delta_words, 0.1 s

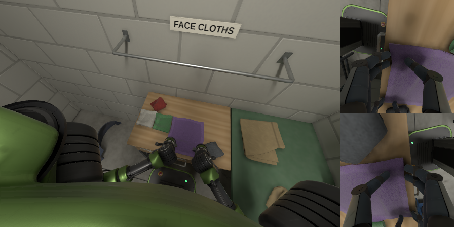R 173 811 157, 2 100 4, -34 4 -94, 30, tips 0 -24 145, 12 23 147, -12 23 147. L -1 811 198, 1 100 4, 14 -4 99, 30, tips 0 24 145, 12 -23 146, -12 -23 146. Base. Head 14 60. Camera 1638, 0 87 50, 100 0 0

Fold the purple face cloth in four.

R down 7 near 1 tipnear 1 open 1t500500500i500500500m500500500 L down 7 near 2 tipnear 1 open 1t500500500i500500500m500500500 B500500500
